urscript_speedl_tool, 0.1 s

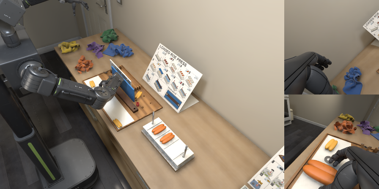R -280 1054 1071, -37 91 -21, -48 0 88, 55, tips 13 5 105, 20 73 106, 5 73 106, -8 33 55, -18 33 50. L -412 630 1410, 18 98 9, -86 20 -46, 81, tips 13 10 103, 18 -89 104, 3 -90 105, -11 -90 102, -24 -88 86. Base. Camera 1082, 0 71 70, 100 0 0

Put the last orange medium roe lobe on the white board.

speedl(in_tool([0.003, 0.000, 0.003, 0.00, 0.00, 0.00]), a=5) # right
rq_move(81) # right
set_thumb([0.000, 0.000, 0.000]) # right
set_index([0.000, 0.000, 0.000]) # right
set_middle([0.000, 0.000, 0.000]) # right
set_ring([0.000, 0.000, 0.000]) # right
set_little([0.000, 0.000, 0.000]) # right
speedl(in_tool([0.000, 0.000, 0.000, 0.00, 0.00, 0.00]), a=5) # left
rq_move(0) # left
set_thumb([0.000, 0.000, 0.000]) # left
set_index([0.000, 0.000, 0.000]) # left
set_middle([0.000, 0.000, 0.000]) # left
set_ring([0.000, 0.000, 0.000]) # left
set_little([0.000, 0.000, 0.000]) # left
set_base([0.000, 0.000, 0.00])
